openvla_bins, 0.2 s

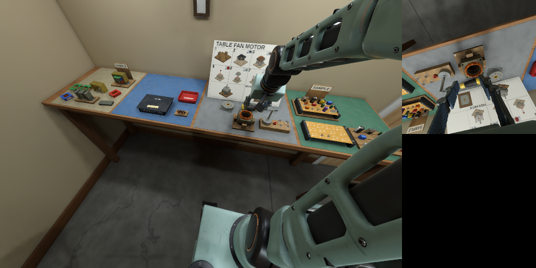R 238 -121 611, 10 22 97, -97 -18 14, 58. Base. Camera 522, 0 -63 -78

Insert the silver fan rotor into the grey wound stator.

155 127 112 123 127 129 55 128 128 128
